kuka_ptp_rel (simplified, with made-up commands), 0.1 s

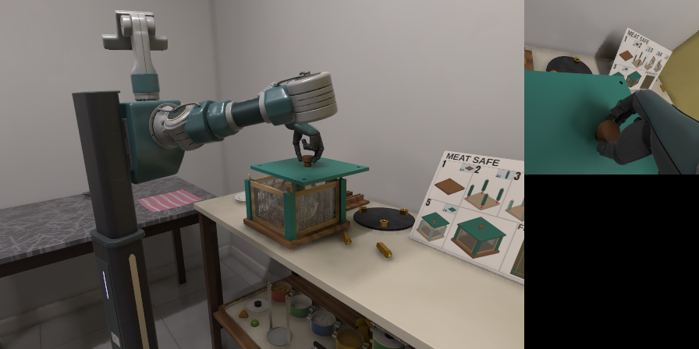R joints 127 73 -117 134 70 -106 114, 410 -311 265, 0 0 -100, 50 -87 0, 30, tips 17 25 126, 21 70 127, 3 69 128, -10 40 66, -22 39 59. Torso joints 698. Base. Camera -478 -891 476, 73 64 -24, 65 -76 -5

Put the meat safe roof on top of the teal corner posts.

PTP_REL {A1 -1.32, A2 -3.84, A3 0.56, A4 -0.62, A5 1.35, A6 0.35, A7 3.45}
GRIP(14.7)
